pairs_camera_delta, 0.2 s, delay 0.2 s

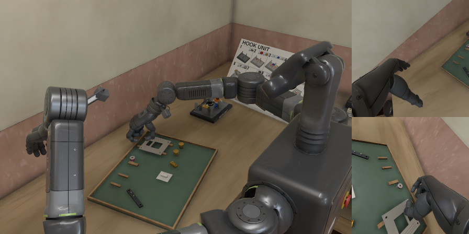R -131 95 1277, 1 84 55, -98 12 -16, 14, tips 17 27 107, 17 67 108, 6 44 74, -10 41 66, -22 39 59. L -279 99 802, 1 84 55, 78 34 -53, 96, tips 15 12 123, 21 -106 124, 4 -106 125, -13 -107 122, -28 -104 102. Base. Camera 845, -1 -84 -55

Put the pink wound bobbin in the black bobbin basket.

R: position x=-37 y=+40 z=-21 rotation rx=+0.3 ry=-3.8 rz=-2.4 grip=+1 thumb thumb_x=+0 thumb_y=+0 thumb_z=+0 index index_x=+0 index_y=+0 index_z=+0 middle middle_x=+0 middle_y=+0 middle_z=+0 ring ring_x=+0 ring_y=+0 ring_z=+0 little little_x=+0 little_y=+0 little_z=+0 | L: position x=+0 y=+0 z=+0 rotation rx=+0.0 ry=+0.0 rz=+0.1 | base forward=+0 left=+0 turn_left=+0.0
